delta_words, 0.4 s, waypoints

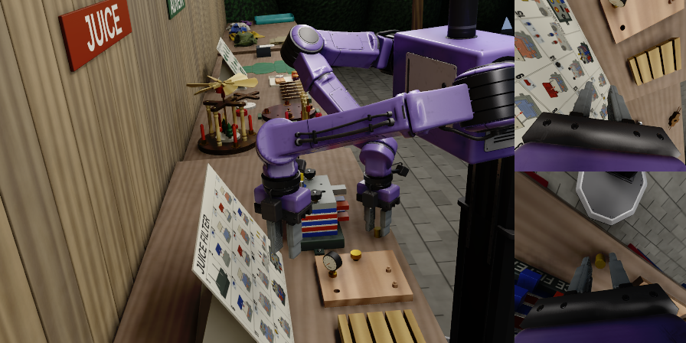R 250 673 1130, 0 100 0, 72 0 -70, 33. L 10 516 821, 0 100 0, 81 0 -59, 30. Base. Camera 1548, -3 40 92, 100 8 0

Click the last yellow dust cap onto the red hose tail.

R down 6 tipaway 0 close 33 L right 0 tipaway 0 B500500500
